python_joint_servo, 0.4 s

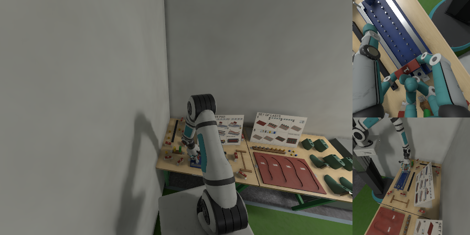R joints 3 52 114 -46 28 -26, 460 -107 873, -14 -33 -93, 38 85 -36, 80, tips 0 -107 138, 34 -13 148, -9 -12 117, 13 -18 91, -33 -14 147. Torso joints 841. Base. Camera 23 168 1791, 70 -16 -69, -23 -97 0
arm.servo_j([0.056, 0.911, 1.998, -0.796, 0.493, -0.451])
arm.gripper.move(0.080)
arm.move_thumb(0.000, -0.107, 0.138)
arm.move_index(0.034, -0.013, 0.148)
arm.move_middle(-0.009, -0.012, 0.117)
arm.move_ring(0.013, -0.018, 0.091)
arm.move_little(-0.033, -0.014, 0.147)
torso.move(0.841)
base.move(0.000, 0.000, 0.000)

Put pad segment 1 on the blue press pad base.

arm.servo_j([0.057, 0.894, 2.007, -0.788, 0.498, -0.461])
arm.gripper.move(0.081)
arm.move_thumb(0.000, -0.107, 0.139)
arm.move_index(0.019, -0.011, 0.143)
arm.move_middle(-0.010, -0.014, 0.113)
arm.move_ring(0.012, -0.017, 0.093)
arm.move_little(-0.018, -0.011, 0.142)
